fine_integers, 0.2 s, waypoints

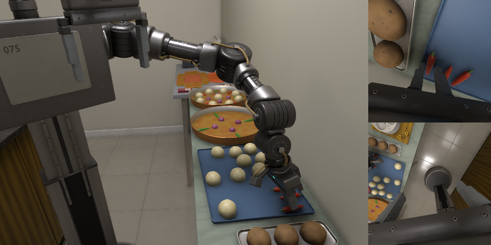R 481 64 487, 0 0 -100, 0 -100 0, 110. L 624 465 36, 24 23 -94, -89 44 -12, 22. Base. Camera 909 -89 578, -74 51 -43, 59 80 -6
48093,6399,48690,31399,5,-4,11000,62374,46529,3563,-15052,23735,903,2197,0,0,0

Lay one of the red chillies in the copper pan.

48008,6464,48661,31403,6,-2,11000,62363,46455,2419,-14949,23744,869,1497,-22,1,0
